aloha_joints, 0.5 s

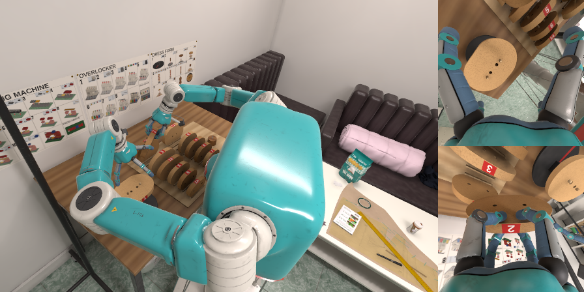R joints 41 56 -36 112 66 -79 -6, 485 -246 253, 33 27 -91, 46 79 40, 27, tips 0 -19 121, 20 0 122, 0 21 122, -21 0 122. L joints 76 11 -61 61 -89 87 -47, 453 -53 239, -26 -26 -93, -26 -91 33, 126, tips 0 90 112, 90 0 112, 0 -90 112, -90 0 112. Torso joints 528. Base. Camera 58 477 917, 13 -75 -65, -95 -28 13
[1.324, 0.194, -1.067, 1.071, -1.556, 1.521, -0.822, 1.00, 0.000, 0.090, 0.112, 0.090, 0.000, 0.112, 0.000, -0.090, 0.112, -0.090, 0.000, 0.112, 0.722, 0.986, -0.630, 1.959, 1.154, -1.380, -0.110, 0.21, 0.000, -0.019, 0.121, 0.020, 0.000, 0.122, 0.000, 0.021, 0.122, -0.021, 0.000, 0.122, 0.528, 0.000, 0.000, 0.000]

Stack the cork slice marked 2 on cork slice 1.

[1.272, 0.218, -0.973, 1.122, -1.522, 1.480, -0.493, 1.00, 0.000, 0.090, 0.112, 0.090, 0.000, 0.112, 0.000, -0.090, 0.112, -0.090, 0.000, 0.112, 0.601, 1.023, -0.583, 2.116, 1.142, -1.160, -0.343, 0.10, 0.000, 0.010, 0.100, -0.022, 0.001, 0.084, 0.000, -0.022, 0.084, 0.021, 0.001, 0.086, 0.528, 0.000, 0.000, 0.000]
